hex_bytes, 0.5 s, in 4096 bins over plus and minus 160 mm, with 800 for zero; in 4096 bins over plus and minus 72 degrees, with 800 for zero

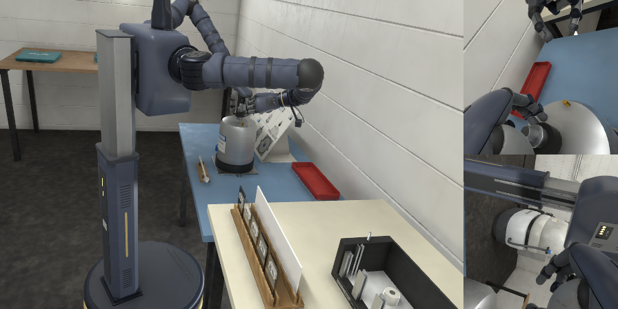R 126 459 1422, -46 50 73, -85 0 -53, 15, tips 15 25 124, 16 68 125, 6 43 75, -10 40 66, -21 39 59. L 89 511 1572, -1 100 -1, -86 0 51, 49, tips 15 -15 125, 24 -78 125, 6 -79 126, -10 -40 66, -21 -39 60. Base. Camera 1502, 4 42 91, 99 -10 0

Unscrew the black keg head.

800800800800800800D668008008008008008008008008008008008008008008007E87EE7FE8057EEA067D4800800800800800800800800800800800800800800800800800800
